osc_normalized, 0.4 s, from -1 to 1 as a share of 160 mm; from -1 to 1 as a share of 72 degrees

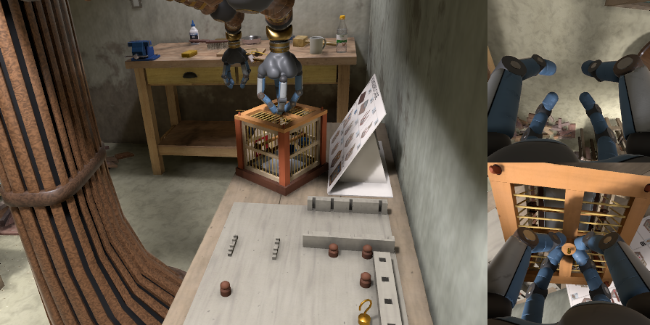R 582 150 237, -1 3 -100, 99 16 -1, 17, tips 0 -19 178, 18 8 178, 4 17 177, -16 -7 176. L 366 939 105, 0 1 -100, 67 -74 -1, 60, tips 0 40 179, 39 0 179, 0 -40 179, -40 0 179. Camera 584 -1123 673, -9 89 -44, 100 7 -7

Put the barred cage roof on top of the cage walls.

[0.000, -0.003, 0.007, 0.000, 0.000, 0.000, 0.86, 0.000, -0.111, 0.066, 0.160, 0.072, 0.103, 0.016, 0.150, 0.091, -0.138, -0.064, 0.084, 0.002, 0.000, 0.000, 0.000, 0.000, 0.000, 0.38, 0.000, 0.000, 0.000, 0.000, 0.000, 0.000, 0.000, 0.000, 0.000, 0.000, 0.000, 0.000]
